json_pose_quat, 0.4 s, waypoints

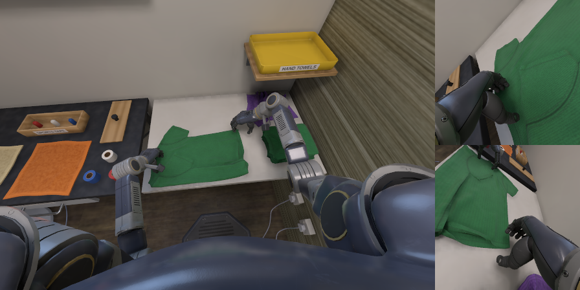R 551 -182 869, 0 -1 -100, 33 94 -1, 58, tips 15 11 124, 21 83 125, 4 83 126, -13 83 121, -27 85 109. L 437 251 816, 0 1 -100, -98 17 0, 68, tips 15 -5 125, 21 -88 125, 4 -88 125, -13 -89 122, -28 -90 109. Base. Head -6 60. Camera 99 -7 1536, 49 -5 -87, -11 -99 0
{"right": {"position": [0.551, -0.182, 0.869], "rotation": [0.000, -0.169, -0.986, 0.004], "gripper": 0.058, "thumb": [0.015, 0.011, 0.124], "index": [0.021, 0.083, 0.125], "middle": [0.004, 0.083, 0.126], "ring": [-0.013, 0.083, 0.121], "little": [-0.027, 0.085, 0.109]}, "left": {"position": [0.437, 0.251, 0.816], "rotation": [0.002, -0.643, 0.766, 0.002], "gripper": 0.068, "thumb": [0.015, -0.005, 0.125], "index": [0.021, -0.088, 0.125], "middle": [0.004, -0.088, 0.125], "ring": [-0.013, -0.089, 0.122], "little": [-0.028, -0.090, 0.109]}, "base": [0.000, 0.000, 0.000], "head": [-0.106, 1.048]}

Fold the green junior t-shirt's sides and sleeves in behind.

{"right": {"position": [0.556, -0.180, 0.867], "rotation": [-0.002, -0.176, -0.984, 0.001], "gripper": 0.057, "thumb": [0.015, 0.010, 0.124]}, "left": {"rotation": [0.001, -0.643, 0.766, 0.003], "index": [0.021, -0.088, 0.126], "middle": [0.004, -0.089, 0.126]}}
